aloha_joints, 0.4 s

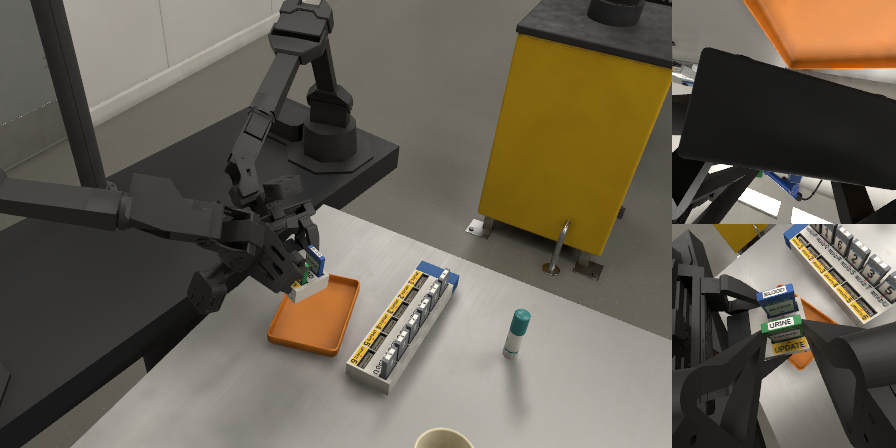R joints 44 17 85 35 49 132, 392 -31 1011, 7 66 -75, 97 -21 -10, 34. L joints 70 27 86 -62 50 95, 379 -7 962, 79 -19 -59, 20 98 -5, 65. Camera 852 -540 1644, -47 62 -63, 78 62 3
[1.223, 0.475, 1.498, -1.075, 0.874, 1.659, 0.98, 0.764, 0.305, 1.485, 0.604, 0.855, 2.302, 0.51]

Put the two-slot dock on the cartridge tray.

[1.221, 0.475, 1.495, -1.075, 0.874, 1.662, 0.90, 0.761, 0.305, 1.485, 0.604, 0.854, 2.303, 0.36]
